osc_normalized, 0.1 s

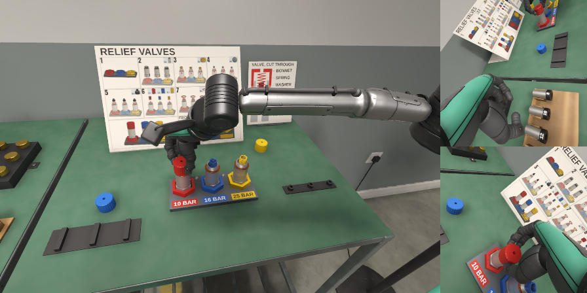R 499 -100 96, -1 0 -100, 95 30 -1, 29, tips 14 25 124, 24 69 126, 6 68 125, -10 42 57, -22 41 52. L 521 360 152, 0 0 -100, -51 86 0, 13, tips 17 -27 107, 17 -67 108, 6 -43 74, -10 -41 66, -22 -40 59. Base. Head -22 31. Camera 150 -34 433, 71 -32 -63, -37 -93 6

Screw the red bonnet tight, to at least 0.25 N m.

[-0.001, -0.001, 0.003, 0.003, -0.008, -0.128, 0.71, 0.000, 0.000, 0.000, 0.000, 0.000, 0.000, 0.000, 0.000, 0.000, -0.002, 0.008, -0.003, 0.000, 0.000, 0.000, 0.000, 0.000, 0.000, 0.000, 0.000, 0.000, 0.73, 0.000, 0.000, 0.000, 0.000, 0.000, 0.000, 0.000, 0.000, 0.000, 0.000, 0.000, 0.000, 0.000, 0.000, 0.000, 0.000, 0.000, 0.000, 0.000, 0.000]
